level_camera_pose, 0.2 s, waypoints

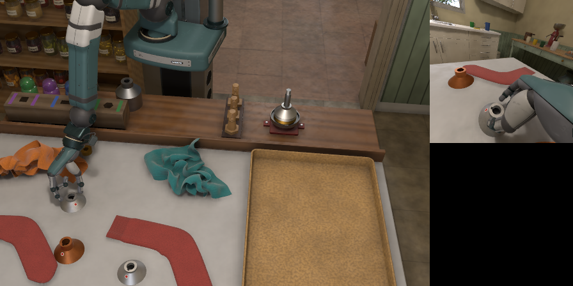R -427 1122 932, 25 87 -43, -87 0 -50, 28, tips 15 17 125, 15 77 126, 6 43 74. Base. Camera 1163, 0 70 72, 100 0 0
R393781483525587457413500450028t500500500i500500500m500500500 B500500500

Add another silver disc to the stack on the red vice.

R393782483525587457413500450021t500504500i500494500
